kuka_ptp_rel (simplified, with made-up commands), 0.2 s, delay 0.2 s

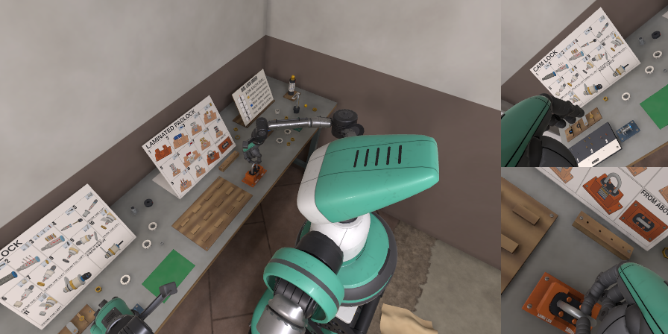R joints 79 61 -81 97 75 -74 41, 499 -265 91, -42 7 -90, 90 -3 -43, 0, tips 18 36 106, 19 54 108, 7 45 63, -10 43 56, -22 42 51. L joints -1 67 63 114 81 -111 3, 328 498 381, 0 0 -100, -100 0 0, 96, tips 15 12 123, 21 -106 124, 4 -106 125, -13 -107 122, -28 -104 102. Torso joints 252. Base. Camera 13 464 1127, 37 -52 -77, -82 -57 0

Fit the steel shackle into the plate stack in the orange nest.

R: PTP_REL {A1 -0.31, A2 -0.12, A3 -0.10, A4 -0.17, A5 -0.22, A6 0.35, A7 0.02}
R: GRIP(0.2)
